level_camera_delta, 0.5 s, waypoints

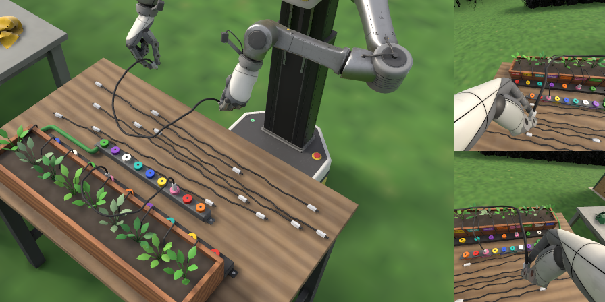R -209 990 1177, 42 88 -21, -87 33 -36, 1, tips 17 38 134, 17 63 135, 7 49 68, -11 47 60. L 9 991 1010, -32 88 35, 13 -33 94, 0, tips 17 -40 134, 17 -64 135, 7 -49 67, -11 -46 60. Base. Camera 1340, 1 77 64, 100 -2 0

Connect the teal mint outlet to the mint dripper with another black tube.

R501499500500500500499t502515495i503484494m500500500r500500500 L501500500t503486495i503515495m500500501r500500500 B551527500
